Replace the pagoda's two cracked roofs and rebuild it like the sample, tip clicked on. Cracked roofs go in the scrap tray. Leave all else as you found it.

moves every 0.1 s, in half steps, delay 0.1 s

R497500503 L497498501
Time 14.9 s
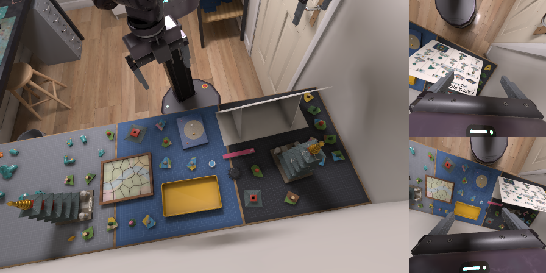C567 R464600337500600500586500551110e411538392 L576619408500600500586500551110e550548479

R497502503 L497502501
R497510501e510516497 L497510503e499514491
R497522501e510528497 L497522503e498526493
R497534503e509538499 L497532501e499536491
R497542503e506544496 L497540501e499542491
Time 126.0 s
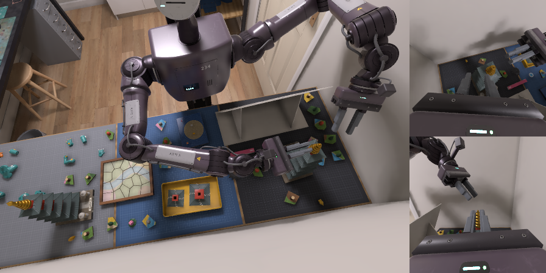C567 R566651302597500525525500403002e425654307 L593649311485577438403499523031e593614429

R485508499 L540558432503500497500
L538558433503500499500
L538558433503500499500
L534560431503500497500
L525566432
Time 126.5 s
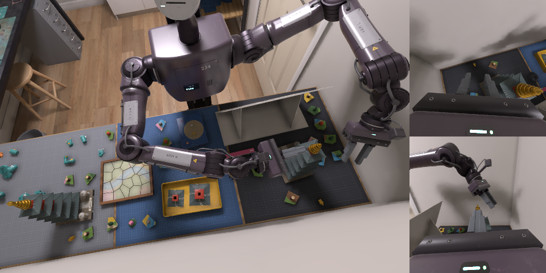C567 R564653301597500526526500403000e422655307 L604666291485580442403499523031e593608410

L513570437501502498500
L503574441
L490578445
L480580450
L474580454
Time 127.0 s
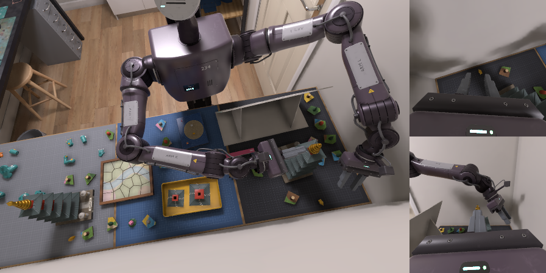C567 R564653301597500526526500403000e422655307 L606688274486581443403500525031e593612389

L473580458
L475576463
L479566475
L487556489
L493542495
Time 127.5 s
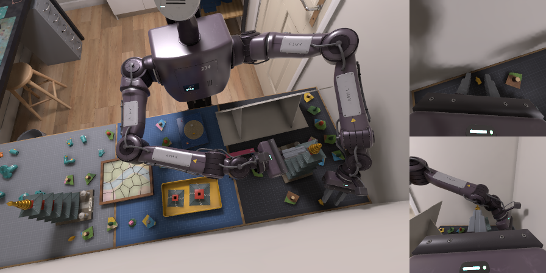C567 R564653301597500526526500403000e422655307 L601711264486581443403500524031e591622373

L496528500
L497512503
hold
hold
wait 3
L500496500
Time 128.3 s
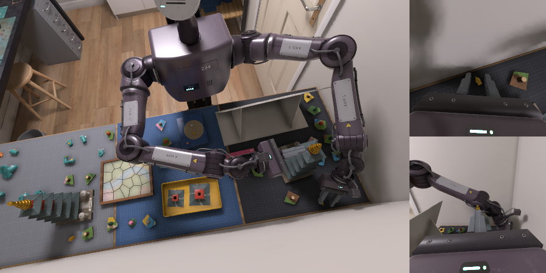C567 R564653301597500526526500403000e422655307 L601715264486581443403500524031e591624372

hold
L497496501
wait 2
L495506502
L492514504
L492520504
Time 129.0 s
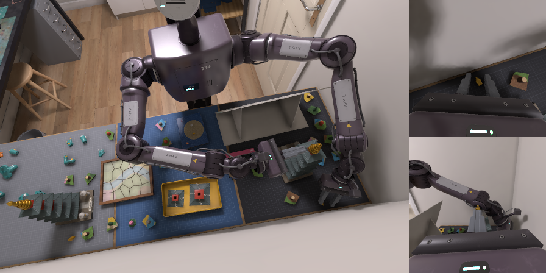C567 R564653301597500526526500403000e422655307 L600716264486581443403500524031e591625371

L495520502
L495518502
L497514503500500500497
L497508501
L497506501
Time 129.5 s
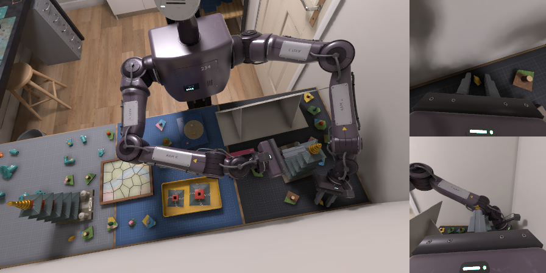C567 R564653301597500526526500403000e422655307 L600721264486581443403500524031e591627370

hold
L497498503500500500497
hold
L499498504500500500497
L499498502
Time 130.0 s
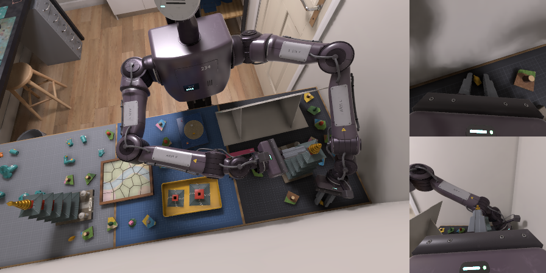C567 R564653301597500526526500403000e422655307 L599722264485581443403500524025e591628370

L497498501500500500497
hold
L497496503501500498497
hold
L499498502500500500497
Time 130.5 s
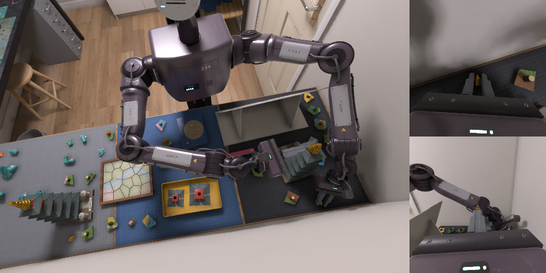C567 R564653301597500526526500403000e422655307 L599722264486581443403500524016e591628370

hold
L499498502500500500497
Le501510498
L503488503
L507476505500498500500
